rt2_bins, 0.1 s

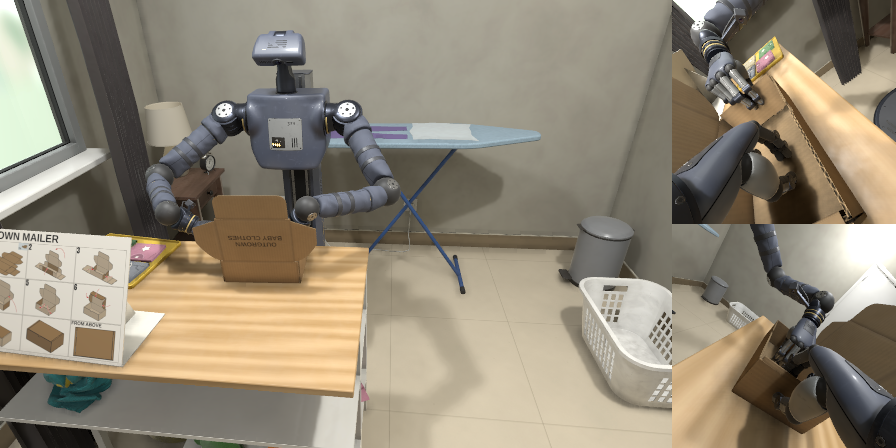R 508 -103 55, -1 39 -92, -6 92 39, 15, tips 16 34 123, 23 64 124, 6 64 124, -10 45 61, -21 40 54. L 503 42 17, 1 0 -100, -5 100 0, 22, tips 15 -29 124, 23 -64 125, 6 -67 125, -10 -41 65, -21 -39 59. Base. Camera 1597 386 745, -87 -13 -47, -12 99 -3

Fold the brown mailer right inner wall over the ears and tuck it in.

0 128 126 128 134 128 129 254 128 128 128 128 128 128 128 127 128 128 128 128 128 129 127 128 128 128 128 128 128 187 128 128 128 128 128 128 128 128 128 128 128 128 128 128 128 128 128 128
